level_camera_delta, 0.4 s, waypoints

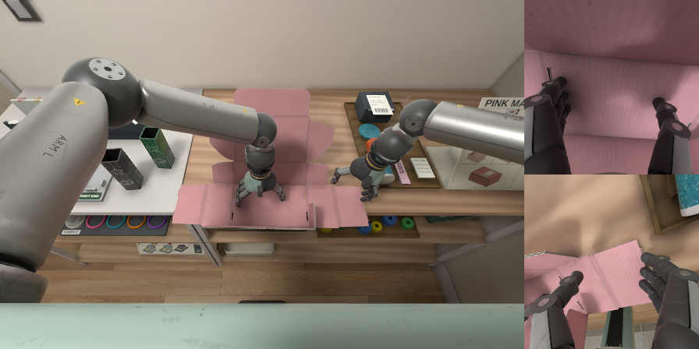R 281 651 392, -12 99 8, 93 15 -34, 85, tips 0 -53 145, 23 50 146, 0 50 147, -23 50 147. L -6 685 371, 0 100 0, 100 0 -1, 126, tips 0 73 145, 23 -71 146, 0 -72 146, -23 -72 146. Base. Head 0 56. Camera 1563, 0 83 56, 100 0 0

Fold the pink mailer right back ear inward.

R471509552490518508501t500499500i500500500m500500500r500500500 L498510499500501499498t500498501i500501501m500502500r500502500 B500500500
